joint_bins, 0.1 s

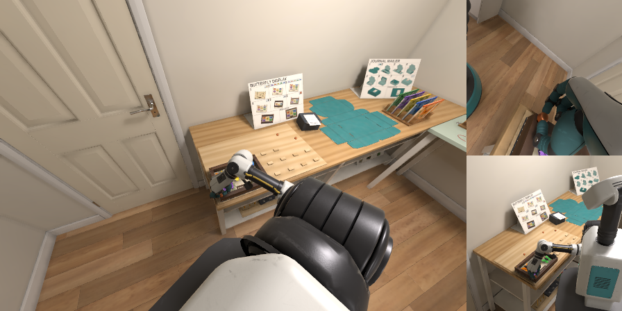R joints -11 36 114 65 -75 -55, 332 -274 55, 1 0 -100, 40 92 1, 4, tips 18 33 106, 19 59 108, 7 45 64, -10 41 58, -22 41 52. Torso joints 439. Base. Head -46 49. Camera 45 -61 739, 46 -47 -75, -72 -70 0

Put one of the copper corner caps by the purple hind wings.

128 127 127 127 128 128 0 128 128 128 128 128 128 128 128 128 128 128 128 128 128 128 128 128 128 128 128 128
